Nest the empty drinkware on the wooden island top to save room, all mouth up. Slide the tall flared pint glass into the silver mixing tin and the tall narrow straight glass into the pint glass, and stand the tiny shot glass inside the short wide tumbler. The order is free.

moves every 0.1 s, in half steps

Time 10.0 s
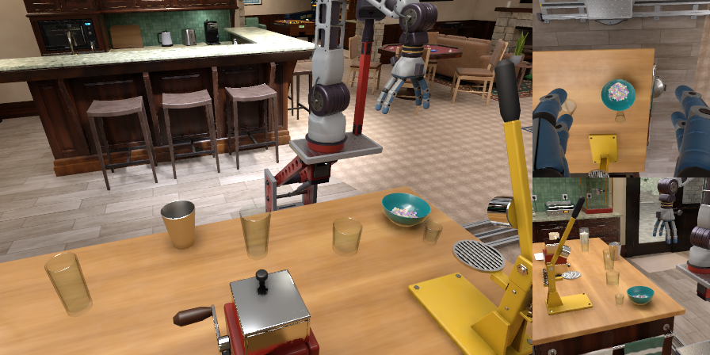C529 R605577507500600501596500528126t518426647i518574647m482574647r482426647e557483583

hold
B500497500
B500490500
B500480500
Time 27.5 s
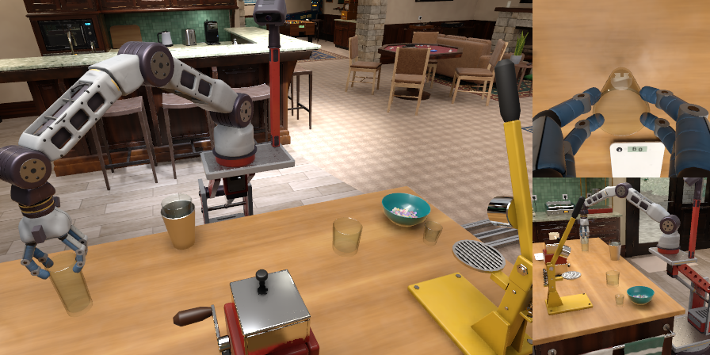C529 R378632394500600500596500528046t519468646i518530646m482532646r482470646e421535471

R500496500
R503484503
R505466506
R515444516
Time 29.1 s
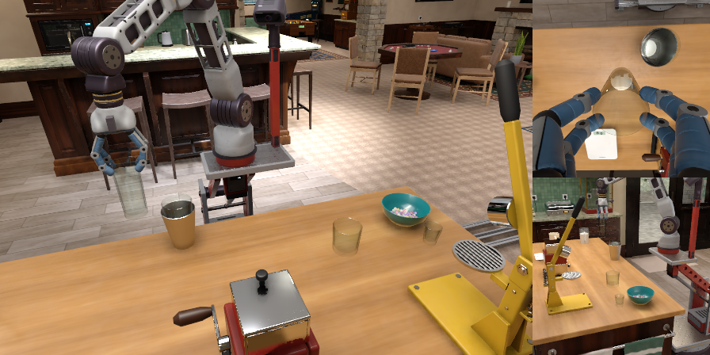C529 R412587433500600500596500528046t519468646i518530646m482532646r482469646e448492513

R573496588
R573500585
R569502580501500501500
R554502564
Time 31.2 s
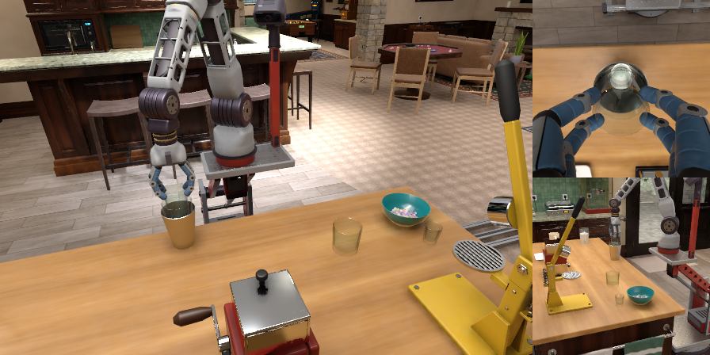C529 R430619455500600500596500527046t519468646i518530646m482532646r482470646e453489518

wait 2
R501508501
R501510501t500511498i500485497m500485497r500515497
R501508501t500504499i500495499m500495499r500505499
Rt500499500i500501500m500500501r500499500
R500506500m500501500
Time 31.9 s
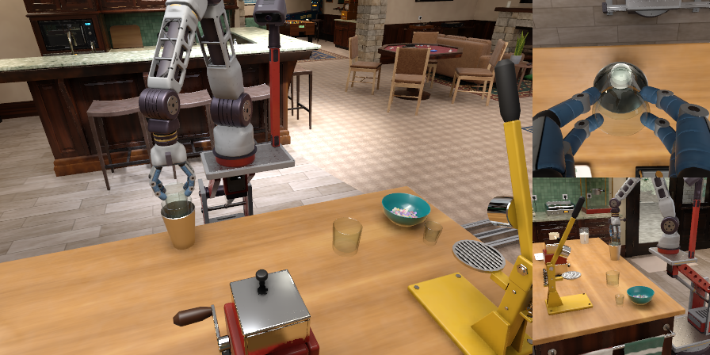C529 R431620455500600500596500527049t519467646i518532646m482533647r482468646e453489518

R500506500t500499500
Rt500499500i500501500m500501500r500499500
Rt500497500i500503500m500503500r500497500
Rt500493500i500508500m500507500r500492500
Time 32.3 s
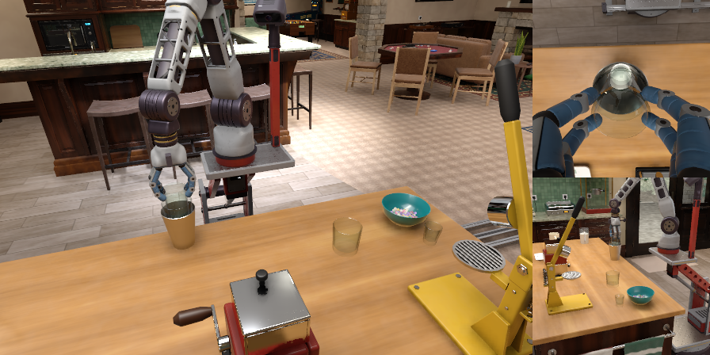C529 R431620455500600500596500527053t519465646i518533646m482535647r482466646e453490517

Rt500491500i500511500m500509500r500489500
Rm500508500
hold
R500496500
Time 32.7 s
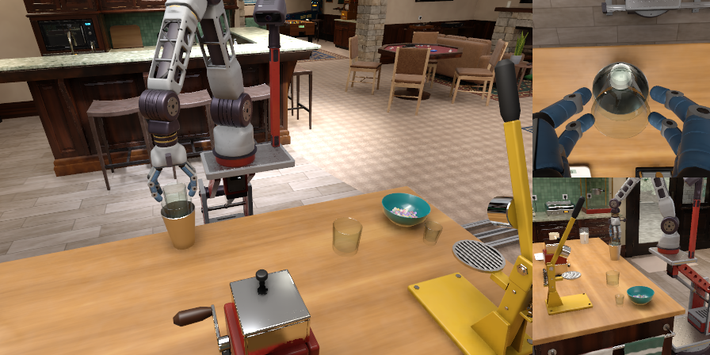C529 R431620455500600500596500527070t519457646i518543646m482543647r482456646e453490517

R500484500
R500468500
R504444502
R514430501t500502500i500498500m500498500r500502500
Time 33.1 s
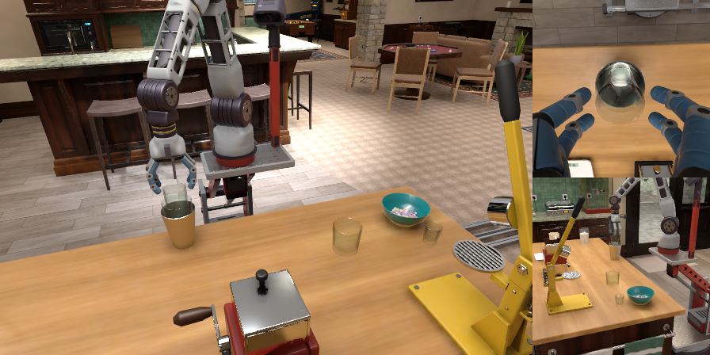C529 R431612455500600500596500527071t519457646i518543646m482544647r482456646e455488522

R551440499501506499500t500506500i500494500m500495500r500506500
R589466496504510499500t500509500i500491500m500491500r500509500
R612484497507516499500t500511500i500489500m500489500r500511500
R615492497509520497500t500503500i500498500m500497500r500503500
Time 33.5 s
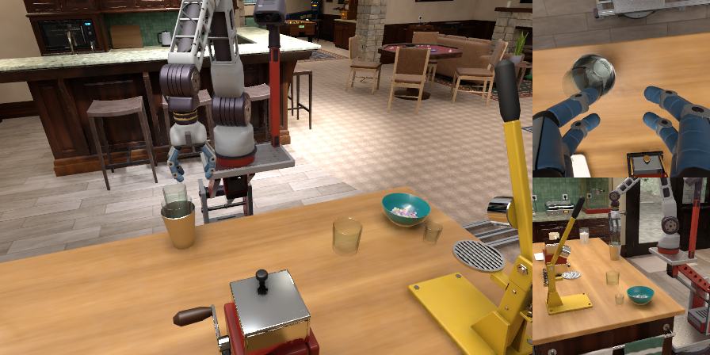C529 R449605454500600503598499519052t519467646i518534646m482535647r482465646e461486528

R616496498510522496500t500504499i500493499m500493499r500507499
R616498498510522496500t500501500i500499500m500499500r500501500
R616498496510524496500t500504500i500495500m500495500r500504500
R616498496509524495500i500497500m500496500r500504500
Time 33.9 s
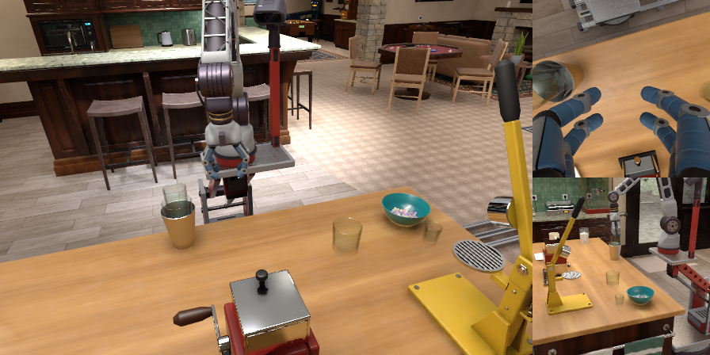C529 R473604454503599510600497503046t519469646i518531646m482531646r482468646e466486526

R618500497509522495500t500508499i500488498m500487498r500512498
R616500498510522496500t500501500i500499500m500499500r500501500
R616502496510522496500t500503500i500496500m500496500r500503500
R616504496510524496500t500497501i500504502m500505501r500496502
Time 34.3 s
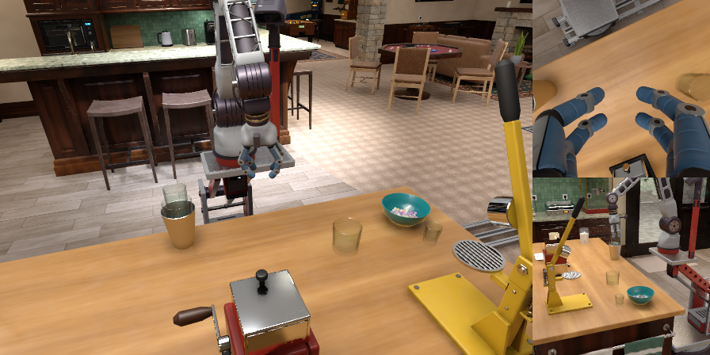C529 R497604453506599515599496487037t519473646i518526646m482526646r482473646e472488521

R616506496510524496500i500503501
R616510496510524496500
R615514497509522495500r500499500
R615516497509522495500
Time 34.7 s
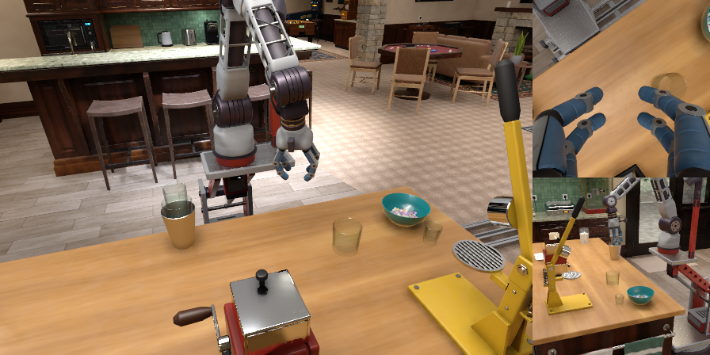C529 R520606453511597520596496471042t519471647i518529647m482529646r482471647e481491514

R613518496510522496500
R613520496509524497500
R613524496509524497500
R613526498509522495500
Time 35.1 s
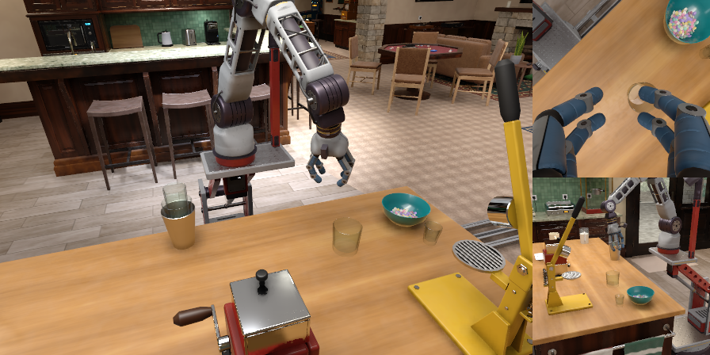C529 R544610452515596525589497455042t519471647i518529647m482529646r482471647e492497506

R612530497509522495500
R609532497510522496500
R611536495510524496500
R609538497509524497500
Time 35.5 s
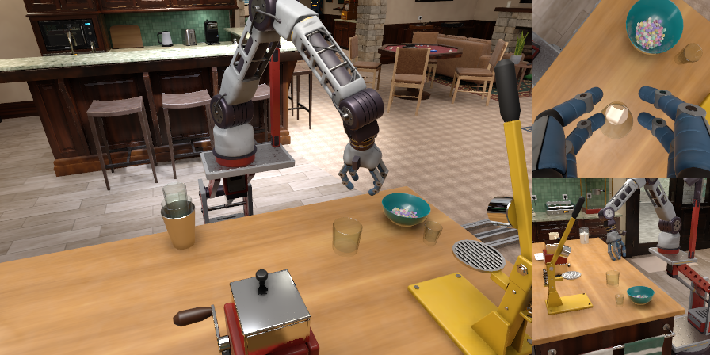C529 R567617452521594528581500442042t519471647i518529647m482529646r482471647e504506499

R609538497507522496500
R609540497509522495500
R606544497510522496500
R605546498509524497500
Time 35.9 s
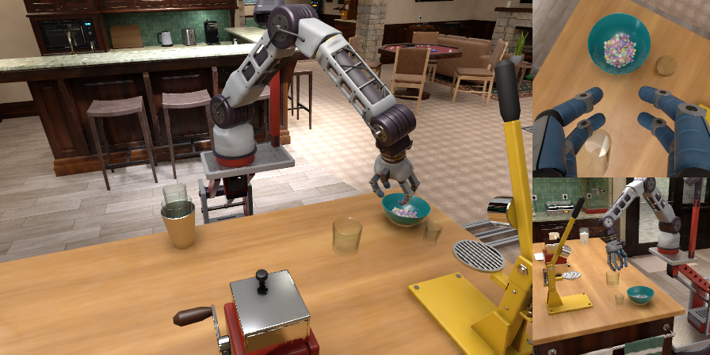C529 R589625452526591531571503430042t519471647i518529647m482529646r482471647e517517493

R603548497509524497500
R603548497509522495500
R601550496509522495500
R593548498507522496500
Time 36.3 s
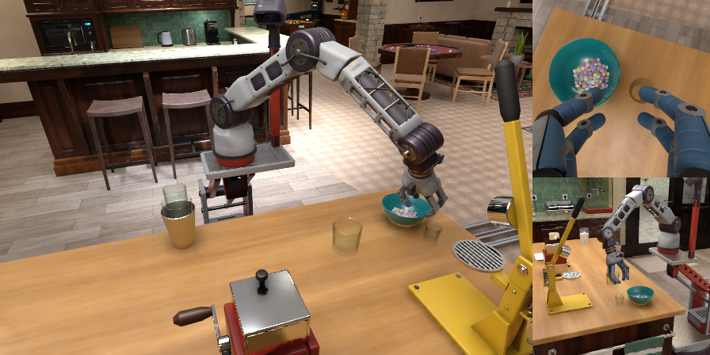C529 R610635451533589532559507420042t519471647i518529647m482529646r482471647e529531489

R575540496506520497500
R554530496506516497500
R527514497
hold
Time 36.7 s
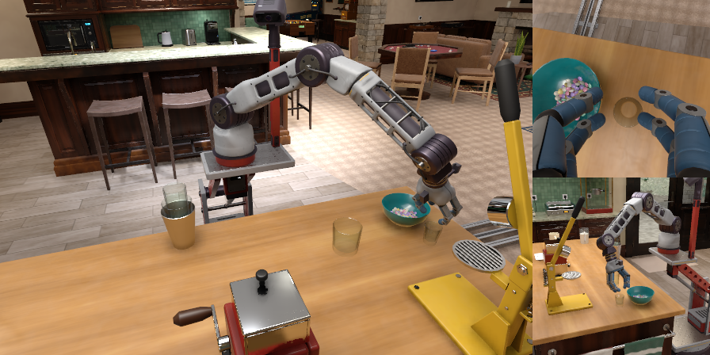C529 R620640451536588532552509415042t519471647i518529647m482529646r482471647e535541488

R500500500
hold
R501500499t500502500i500498500m500499500r500502500
R504502493t500506500i500494500m500495500r500505500
R509506486500500497500t500509500i500491500m500492500r500509500
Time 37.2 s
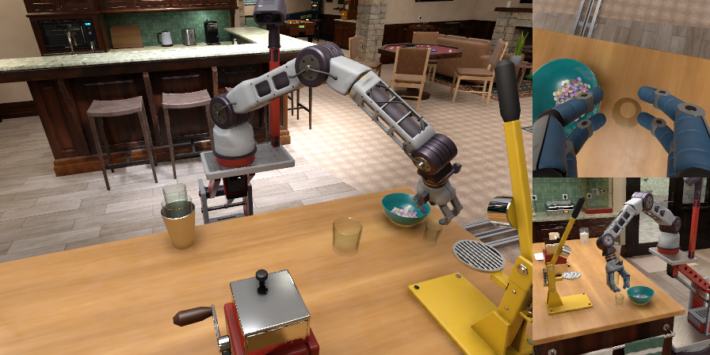C529 R620640451537588531552509415041t519472647i518528647m482529646r482472647e535541488

R513510482t500510500i500489500m500489500r500511500
R515512481t500502499i500497499m500498499r500502499
R515516481t500506498i500491497m500491497r500509497
R512516483t500503500i500498500m500498500r500502500
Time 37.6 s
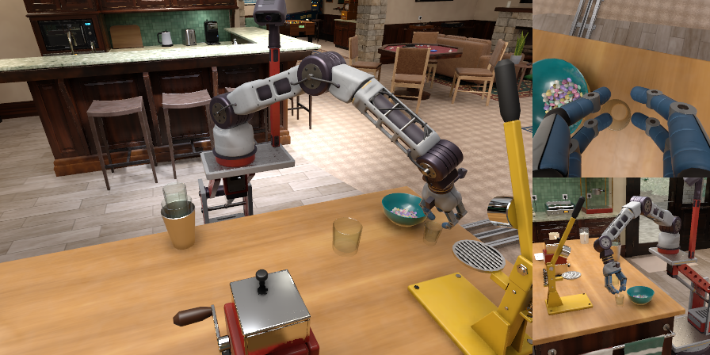C529 R623643447538587531552508415022t519481646i518519646m482520646r482481646e537547485

R509518489i500497501m500497501r500503501
R506516495t500502501m500499502r500501502
R503520497t500502499i500497499m500497499r500503499
R501522499t500507497i500489496m500490496r500511496
